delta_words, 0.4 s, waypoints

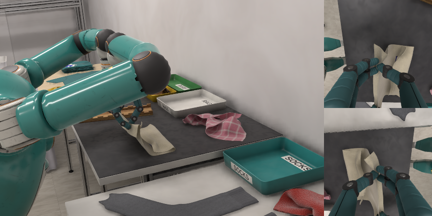R -135 397 1140, 1 100 0, -94 1 -34, 0, tips 0 -8 146, 12 4 147, -12 4 147. L -187 400 1286, 1 100 1, 94 -1 34, 0, tips 0 6 143, 12 -6 145, -12 -6 145. Base. Camera 498, -2 30 95, 100 8 0

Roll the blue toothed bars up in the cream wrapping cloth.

R right 36 up 18 away 12 tipright 1t500516492i500488494m500487494 L right 34 up 19 away 11 tipright 1t500491496i500508497m500508497 B500500500
